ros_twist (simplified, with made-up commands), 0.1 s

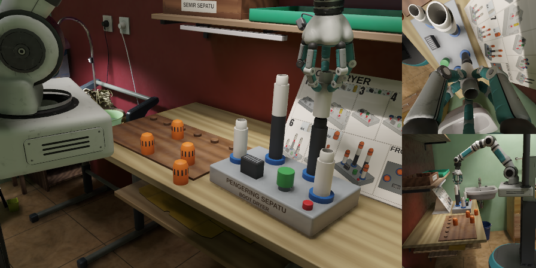R 646 -123 1054, 10 -1 -99, 42 -91 5, 31, tips 0 -22 146, 22 -7 146, 15 20 146, -15 20 146, -22 -7 146. Base. Camera -1 -692 1254, 47 80 -37, 87 -50 1

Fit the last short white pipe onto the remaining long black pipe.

twist: {linear: {x: 0.010, y: 0.005, z: -0.040}, angular: {x: -0.09, y: 0.00, z: 0.00}}
gripper: {position: 0.016}
thumb: {thumb_x: 0.000, thumb_y: 0.000, thumb_z: 0.000}
index: {index_x: 0.000, index_y: 0.000, index_z: 0.000}
middle: {middle_x: 0.000, middle_y: 0.000, middle_z: 0.000}
ring: {ring_x: 0.000, ring_y: 0.000, ring_z: 0.000}
little: {little_x: 0.000, little_y: 0.000, little_z: 0.000}
cmd_vel: {linear: {x: 0.000, y: 0.000}, angular: {z: 0.00}}
